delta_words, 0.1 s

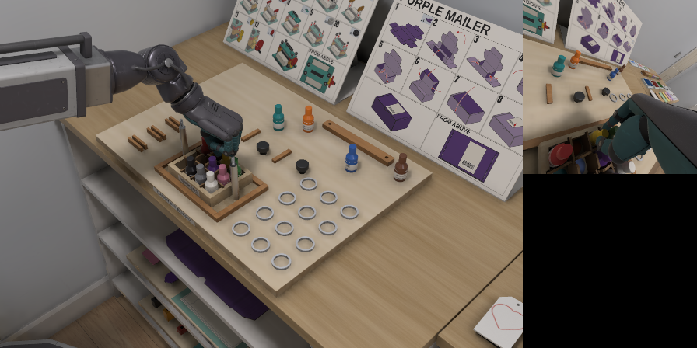R -94 780 937, -2 100 -1, 99 2 -14, 0, tips 21 34 123, 22 60 122, 5 29 74, -9 31 82, -18 33 72. Base. Camera 868, -2 67 75, 100 3 0

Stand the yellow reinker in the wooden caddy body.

R right 0t501494500i500504501m500500501r500500500l500500500 B500500500
